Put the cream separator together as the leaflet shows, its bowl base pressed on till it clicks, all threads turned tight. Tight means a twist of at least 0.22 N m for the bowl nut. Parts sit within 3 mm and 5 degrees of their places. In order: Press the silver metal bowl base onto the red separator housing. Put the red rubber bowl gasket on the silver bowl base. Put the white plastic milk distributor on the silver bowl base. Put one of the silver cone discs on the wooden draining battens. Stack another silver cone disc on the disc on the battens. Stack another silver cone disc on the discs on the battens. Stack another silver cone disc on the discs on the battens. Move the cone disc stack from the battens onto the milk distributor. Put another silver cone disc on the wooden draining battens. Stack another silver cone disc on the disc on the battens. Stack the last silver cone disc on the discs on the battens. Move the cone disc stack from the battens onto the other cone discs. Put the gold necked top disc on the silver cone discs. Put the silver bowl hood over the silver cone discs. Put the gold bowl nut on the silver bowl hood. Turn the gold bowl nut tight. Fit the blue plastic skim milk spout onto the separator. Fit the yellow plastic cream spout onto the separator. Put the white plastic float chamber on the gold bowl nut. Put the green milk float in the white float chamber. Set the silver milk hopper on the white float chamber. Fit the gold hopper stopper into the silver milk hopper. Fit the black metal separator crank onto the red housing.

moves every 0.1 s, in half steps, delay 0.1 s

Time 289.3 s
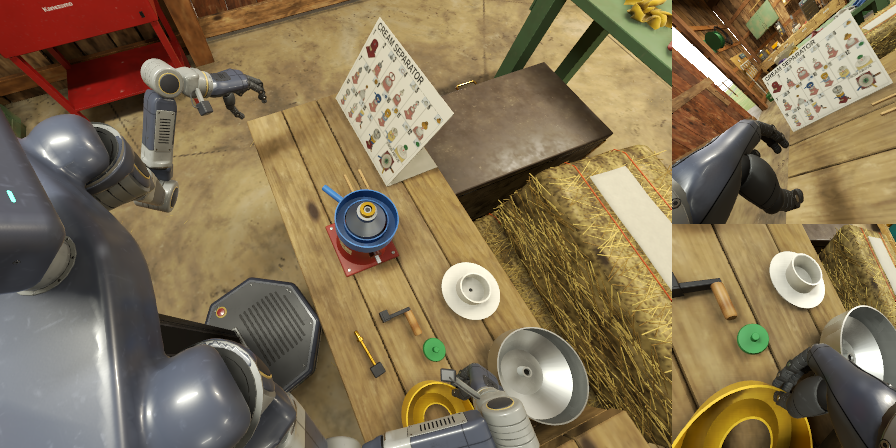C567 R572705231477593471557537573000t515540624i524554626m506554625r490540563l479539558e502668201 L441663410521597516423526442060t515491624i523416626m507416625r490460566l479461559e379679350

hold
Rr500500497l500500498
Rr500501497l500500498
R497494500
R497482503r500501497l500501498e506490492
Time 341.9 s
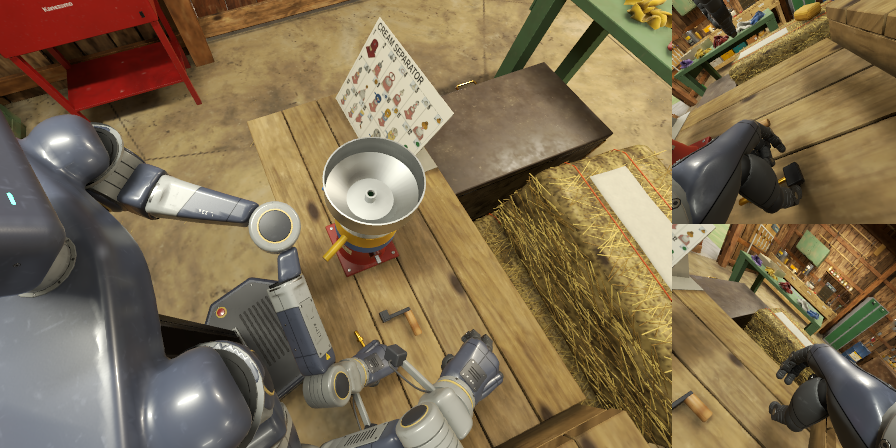C567 R561663251520597515577475558032t515524624i524570625m506570625r490540566l478539560e485673197 L528706240509599485414500449034t515487624i515419625m506456574r490460566l479461560e472632304

L494536500498498499500
L494532500
L494518500
L496506502
hold
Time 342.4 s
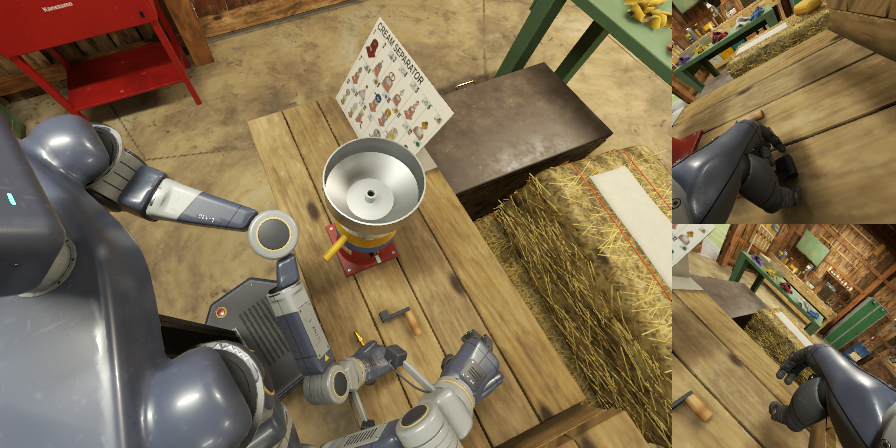C567 R561663251520597515577475558032t515524624i524570625m506570625r490540566l478539560e485673197 L527713240509598485415500448034t515487624i515419625m506456574r490460566l479461560e470637302

L499498502
Lt500495500i500504500
Li500505500
Lt500495500
Lt500496500i500504500
Lt500497500i500504500
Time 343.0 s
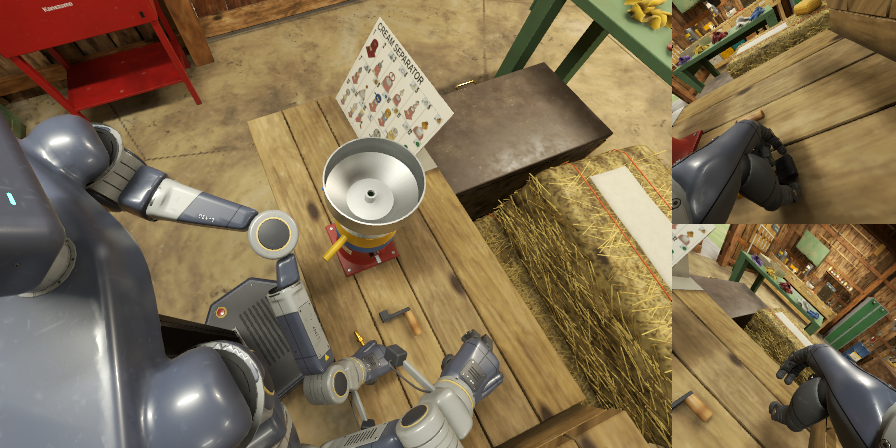C567 R562663251520597515577475558032t515524624i524570625m506570625r490540566l478539560e485673197 L527713240509598485415500448027t515482624i515424625m506456574r490460566l479461560e470637302

Lt500497500i500504500
Lt500497500i500504500
Lt500496500i500504500
Li500504500
Lt500496500i500504500
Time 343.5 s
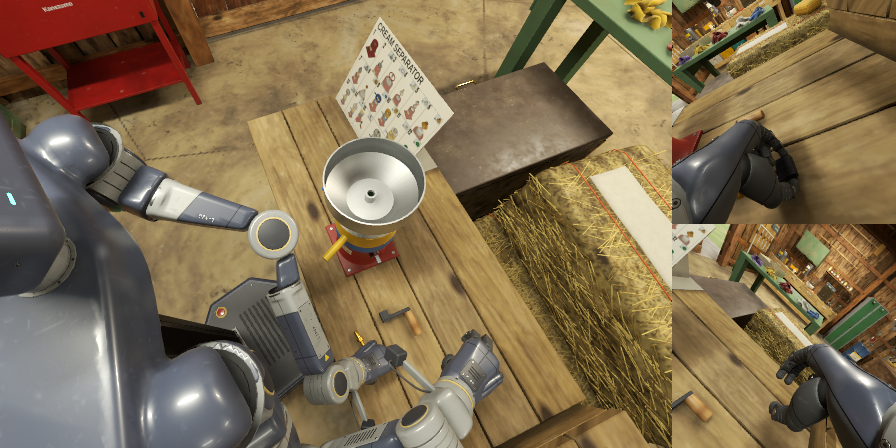C567 R562663251520597515577475558032t515524624i524570625m506570625r490540566l478539560e485673197 L527713240509598485415500448020t515478624i515429625m506456574r490460566l479461560e470637302

Lt500496500i500504500
Lt499500500i499500500
Lt500498499i500502499m500500498r500500499l500500499
Lm500500497r500500498l500500498
Lt500497500i500504500r500500497
Lt500497500m500500498r500499498l501500498
hold
L496496502m500500499
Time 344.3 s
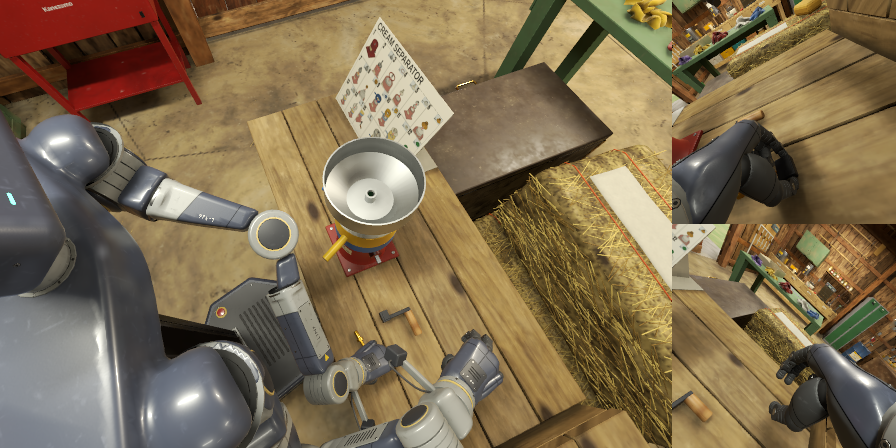C567 R561663251520597515577475558032t515524624i524570625m506570625r490540566l478539560e485673197 L527713240509598485415500448017t515475624i515431626m506456571r490460563l479461557e470637302

L495484506
L492466512
L486450517e516472527
L483442523e517464536
L483436523e514466536
